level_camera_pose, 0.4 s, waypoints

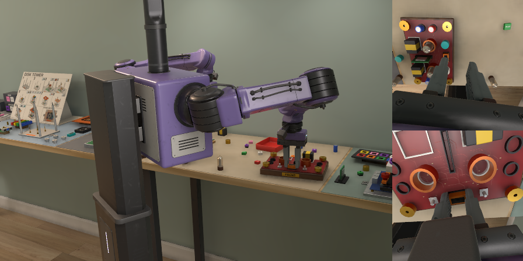R 309 552 1435, 0 100 0, 92 0 -40, 27. L 19 418 1724, 0 100 0, 76 0 -65, 32. Base. Camera 600, -1 28 96, 100 5 0
R577638609500600500592500460027 L505604681500600500576500435032 B500500500

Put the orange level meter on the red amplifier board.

R577641609500600500591499459000
